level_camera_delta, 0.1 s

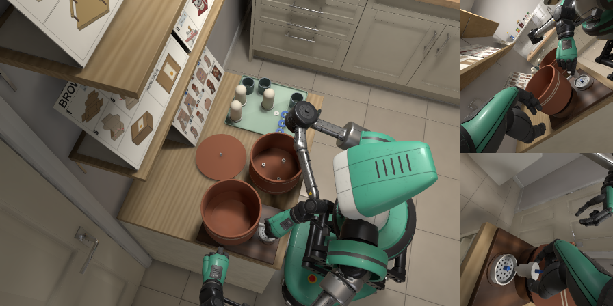R 145 1427 393, -35 87 35, -70 1 -71, 17, tips 13 24 124, 16 68 125, 6 43 66, -9 40 58, -21 40 53. L -40 1310 238, -11 95 29, -24 26 -94, 24, tips 15 -27 124, 24 -66 126, 7 -66 125, -10 -41 66, -22 -39 60. Base. Camera 1556, 0 90 43, 100 0 0

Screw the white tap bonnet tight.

R500498501501526501486t502502500i500499500m500500501r500500501l500500501 L500500500500500500501t500500500i500500500m500499500r500500499l500500500 B500500500
